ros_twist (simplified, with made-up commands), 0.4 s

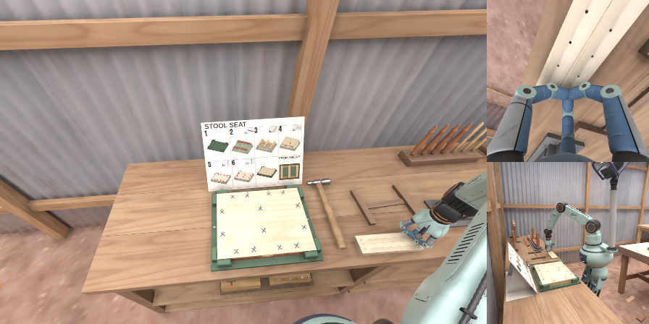R 312 -441 803, 0 0 -100, 100 -2 0, 0, tips 0 -6 132, 7 4 132, -7 4 133. Base. Head -5 48. Camera 48 203 1564, 67 -6 -74, -9 -100 0

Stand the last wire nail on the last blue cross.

twist: {linear: {x: 0.000, y: 0.000, z: 0.000}, angular: {x: 0.00, y: 0.00, z: 0.00}}
gripper: {position: 0.005}
thumb: {thumb_x: 0.000, thumb_y: 0.033, thumb_z: -0.028}
index: {index_x: -0.041, index_y: -0.024, index_z: -0.044}
middle: {middle_x: 0.040, middle_y: -0.025, middle_z: -0.049}
cmd_vel: {linear: {x: 0.000, y: 0.000}, angular: {z: 0.000}}
head: {pan: 0.00, tilt: 0.00}
